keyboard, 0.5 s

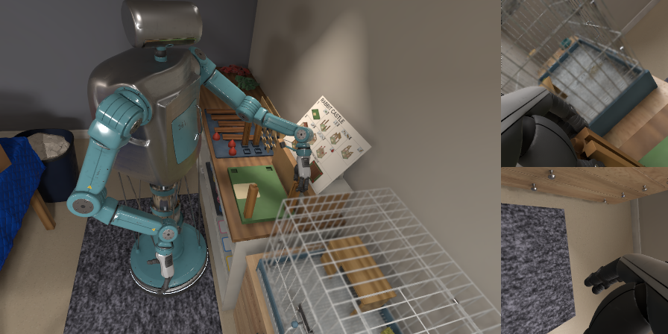R -215 1042 498, -56 83 -3, 56 35 -75, 96, tips 15 -12 123, 21 106 124, 4 106 125. L 323 776 811, -1 100 -2, -23 1 97, 25, tips 14 -27 124, 20 -67 125, 4 -68 125. Base. Camera 1774, 10 65 75, 99 -15 0

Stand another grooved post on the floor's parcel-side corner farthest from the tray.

L> a1 w1 z9 thumb -1 17 3 index 0 -15 2 middle 0 -11 2
